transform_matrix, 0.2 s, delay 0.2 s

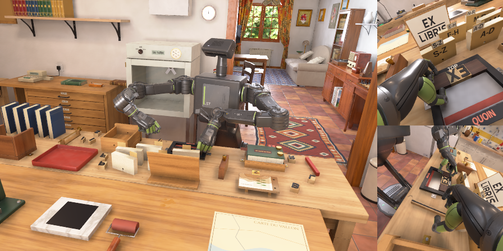R 479 -213 89, -31 -1 -95, -10 99 2, 31, tips 16 15 107, 16 78 107, 6 44 74, -10 41 66, -22 39 60. L 437 34 20, 11 -33 -94, -98 -20 -4, 24, tips 17 -20 106, 17 -73 107, 6 -45 63, -10 -42 56, -22 -42 51. Base. Camera 1603 494 643, -86 -38 -36, -41 91 3
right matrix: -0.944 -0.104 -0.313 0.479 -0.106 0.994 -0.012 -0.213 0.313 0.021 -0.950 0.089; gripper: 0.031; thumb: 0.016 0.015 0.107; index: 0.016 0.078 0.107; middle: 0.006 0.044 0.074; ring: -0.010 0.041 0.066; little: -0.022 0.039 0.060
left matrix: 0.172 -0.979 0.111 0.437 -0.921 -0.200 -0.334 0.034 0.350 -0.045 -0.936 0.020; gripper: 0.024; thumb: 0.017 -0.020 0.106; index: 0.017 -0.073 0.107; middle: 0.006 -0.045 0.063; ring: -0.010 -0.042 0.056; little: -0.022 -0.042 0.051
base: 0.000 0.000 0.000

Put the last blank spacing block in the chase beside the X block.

right matrix: -0.944 -0.104 -0.313 0.479 -0.106 0.994 -0.012 -0.213 0.313 0.022 -0.950 0.089; index: 0.017 0.077 0.107; middle: 0.006 0.044 0.073; little: -0.021 0.039 0.059
left matrix: 0.161 -0.979 0.126 0.439 -0.923 -0.194 -0.333 0.034 0.351 -0.062 -0.934 0.014; gripper: 0.008; thumb: 0.017 -0.026 0.105; index: 0.018 -0.066 0.105
